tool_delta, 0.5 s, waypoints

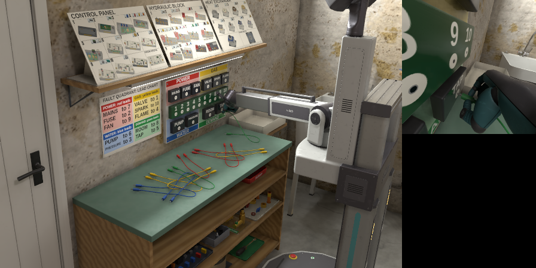R 173 898 2648, -35 86 38, 60 -11 80, 0, tips 19 35 105, 19 58 104, 7 33 77, -8 29 70, -17 30 62. Base. Camera 1027, 1 37 93, 100 -2 0

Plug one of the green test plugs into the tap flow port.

R511502504t501510494i502489493m500499496r500500496l501500497 B500499500
